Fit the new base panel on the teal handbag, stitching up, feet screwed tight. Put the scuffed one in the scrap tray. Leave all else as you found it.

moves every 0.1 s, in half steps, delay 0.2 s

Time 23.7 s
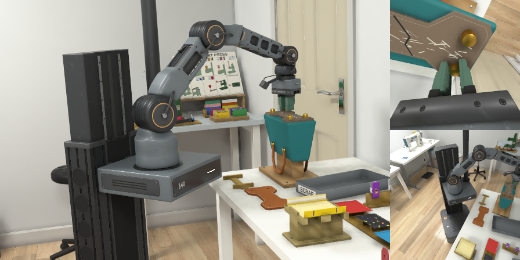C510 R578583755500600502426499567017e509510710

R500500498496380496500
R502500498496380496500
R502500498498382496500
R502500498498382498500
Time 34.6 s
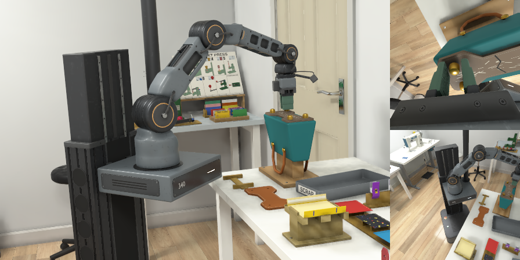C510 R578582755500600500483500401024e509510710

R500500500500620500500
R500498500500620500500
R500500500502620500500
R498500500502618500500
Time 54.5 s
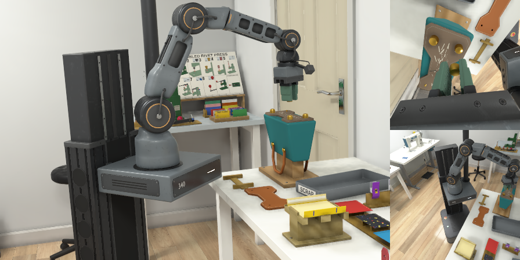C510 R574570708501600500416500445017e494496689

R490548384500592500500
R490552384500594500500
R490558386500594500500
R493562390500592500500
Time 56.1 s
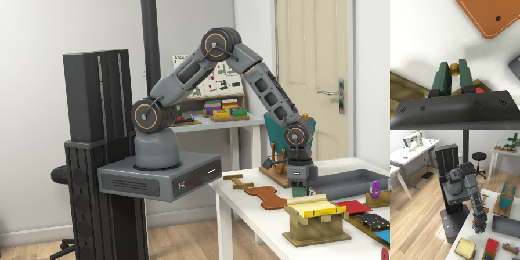C510 R568633634500600500539500592017e517516657

R500516500
hold
hold
R500500500
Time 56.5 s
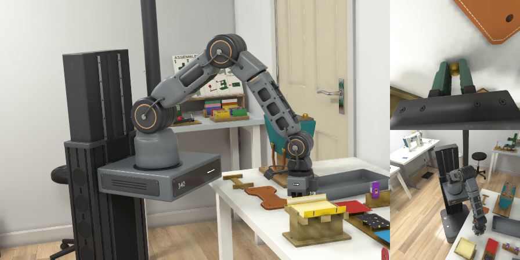C510 R568639633500600500542500591017e521521655

hold
hold
hold
R500500500500500500516
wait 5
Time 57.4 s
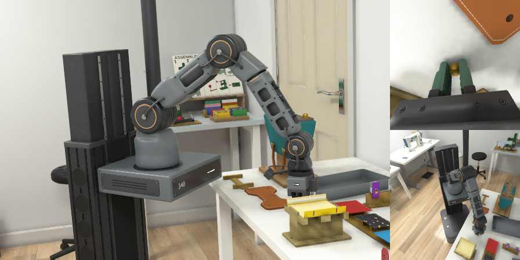C510 R568639633500600500542500591023e521521655

R500492500
R500472502500504500500
R501450512500518500500
R508428533500546500500
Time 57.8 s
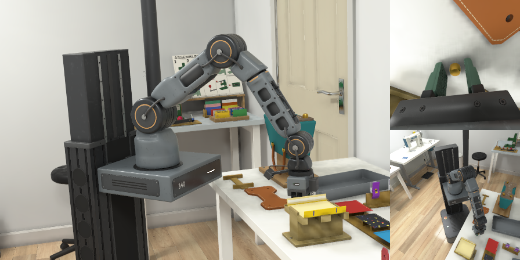C510 R568638633500600500542500591033e521521655

R512414553500572500500
R515408567500590500500
R518410573502600500500
R520414578502604500500
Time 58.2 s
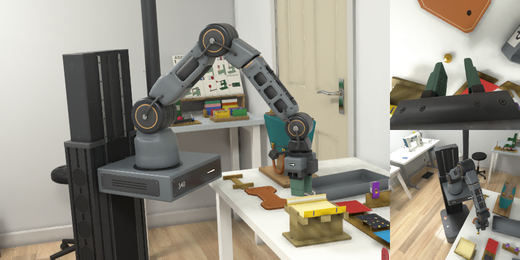C510 R570621642500600500575500567033e513509664

R520416580502604500500
R519416583502604498500
R519420584502604498500
R521422588502604500500
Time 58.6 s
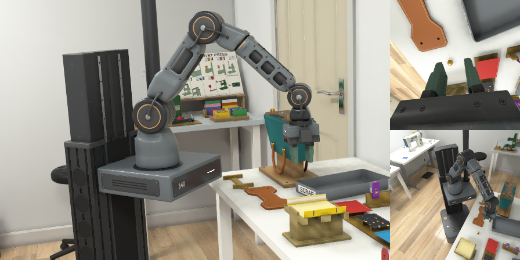C510 R574602659500600500600500496033e505501674

R523424588502602500500
R524428590502598500500
R522432592502582500500
R524436596502552500500
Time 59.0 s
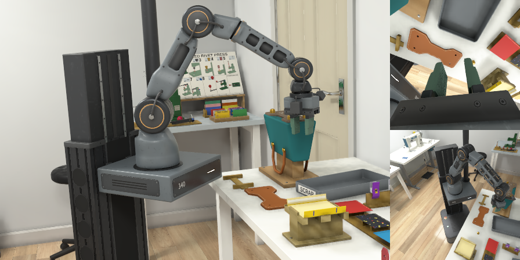C510 R579585678500600500569499427033e501499681

R524444598500526500500
R525456600
R524480594
R520512574
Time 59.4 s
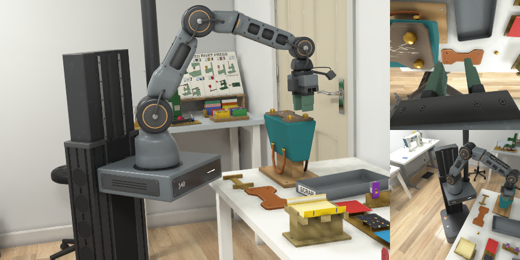C510 R584572700500600499540499409033e503500689

R513538551
R507552525
R503554508
R500540500
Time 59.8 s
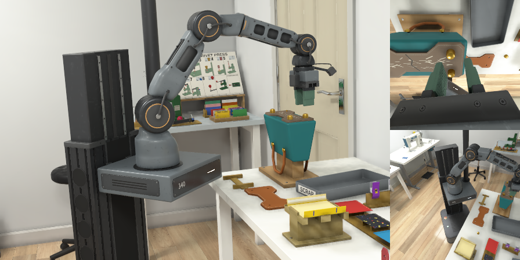C510 R587575714500600499541499409033e508504694

R500524498
R500510500
hold
hold
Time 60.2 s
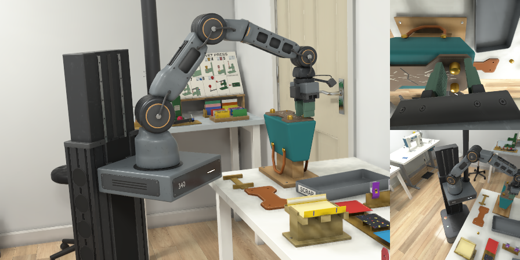C510 R587583715500600499541500409033e510505694

hold
R500498500502498500466
R500498500502494500500
R500500500500492500500
R500500500500488500500
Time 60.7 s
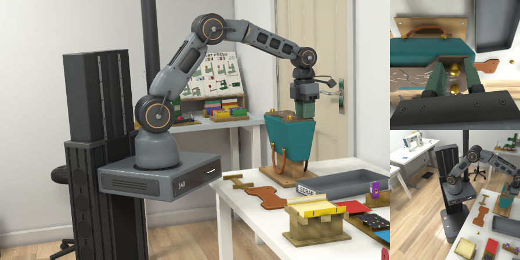C510 R587583715500600500541500409033e510505694

R500500500500466500500
R500500500498440500500
R500500500498412500500
R500500500498392500500
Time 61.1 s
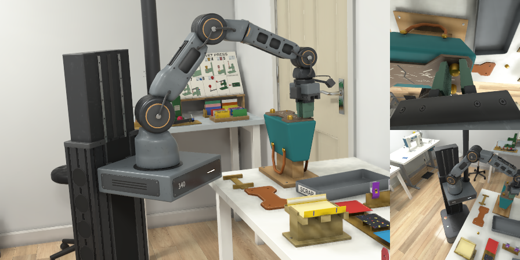C510 R588583715500600500559500419017e510505694

R500500500498382500500
R500500500498380500500
R500500500498382500500
R500500500498380500500
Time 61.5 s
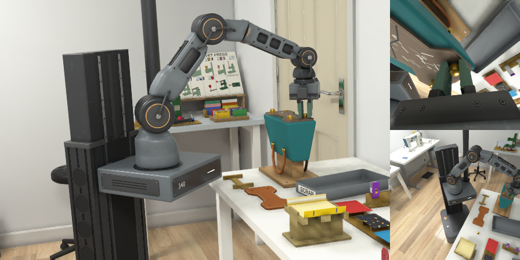C510 R588583715500600501599500487017e510505694

R500500500498380500500
R498500500498382500500
R498500500498382498500
R498500500498380498500
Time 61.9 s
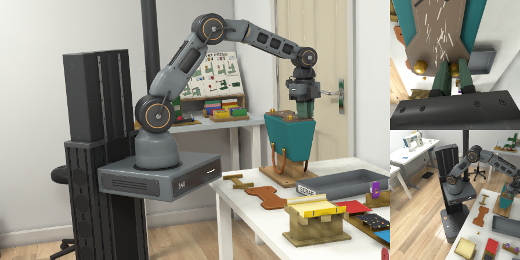C510 R588583715500600501573500569017e510505694

R498500500496380500500
R498500500496380500500
R498498500496380500500
R498498500496380500500
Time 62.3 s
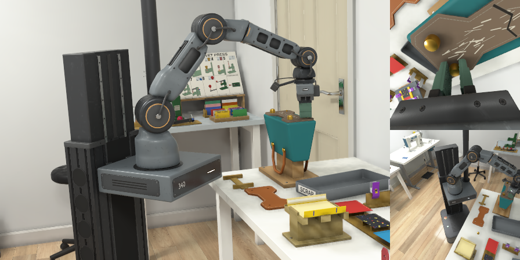C510 R588583715500600501503499600017e510505694

R498498500496380500500
R498498500496382498500
R498498498496382498500
R500498498496380498500
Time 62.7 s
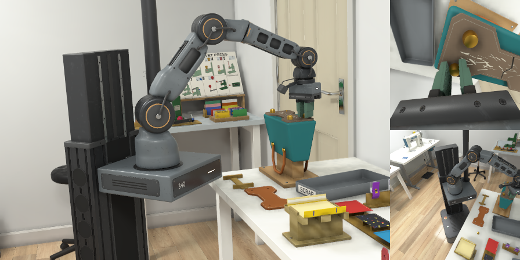C510 R588583715500600501423499564017e510505694

R500498500498380498500
R500498500498382498500
R500498500498382498500
R500498500498380498500
